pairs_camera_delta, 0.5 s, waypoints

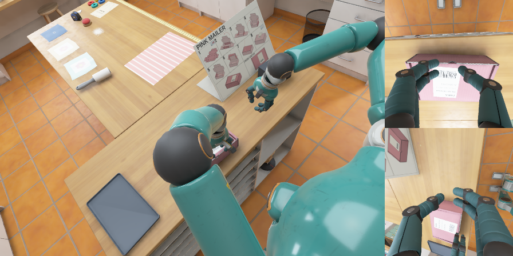R 244 -96 853, -3 35 94, 70 68 -23, 16, tips 0 -17 146, 12 16 146, -12 16 146. L 98 87 829, 16 51 84, -78 59 -21, 36, tips 0 26 145, 12 -26 147, -12 -27 147. Base. Camera 1697, -18 -54 -82

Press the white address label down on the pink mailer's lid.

R: position x=+0 y=+0 z=+1 grip=-1 thumb thumb_x=+0 thumb_y=+0 thumb_z=+0 index index_x=+0 index_y=+0 index_z=+0 middle middle_x=+0 middle_y=+0 middle_z=+0 | L: position x=-15 y=-14 z=+41 rotation rx=-3.9 ry=+0.6 rz=-3.0 grip=-1 thumb thumb_x=+0 thumb_y=+0 thumb_z=+0 index index_x=+0 index_y=+1 index_z=+0 middle middle_x=+0 middle_y=+1 middle_z=+0 | base forward=+0 left=+0 turn_left=+0.0
